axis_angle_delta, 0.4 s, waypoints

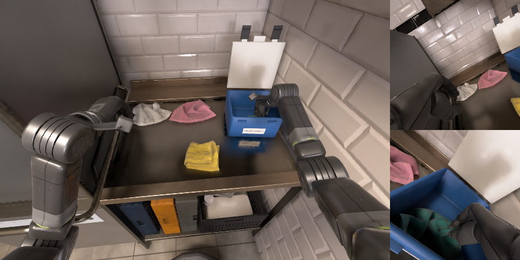R 658 -369 938, 0 0 -100, 100 -8 0, 0, tips 14 38 125, 22 51 126, 3 51 126, -12 47 121, -27 49 109. L 459 153 1132, 41 -17 -89, -91 -2 -42, 19, tips 15 -30 124, 21 -63 125, 4 -64 125, -12 -64 122, -28 -66 110. Base. Head -6 46. Camera 73 -9 1475, 69 -7 -72, -10 -100 0

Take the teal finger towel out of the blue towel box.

right position: -0.8 1.6 15.9; rotation: -0.04 -1.00 0.08 14.6; thumb: 0.6 4.1 -2.1; index: -0.4 -2.3 -1.1; middle: 0.1 -1.0 -0.6; little: 0.0 0.0 0.0
left position: 0.0 0.0 0.0; rotation: -1.00 -0.05 0.00 0.1; gripper: 1.8; thumb: 0.0 0.0 0.0; middle: 0.0 0.0 0.0; ring: -0.1 0.0 0.0; little: -0.1 0.1 0.0
base: 0.0 0.0 0.0
head: 0.1 0.0
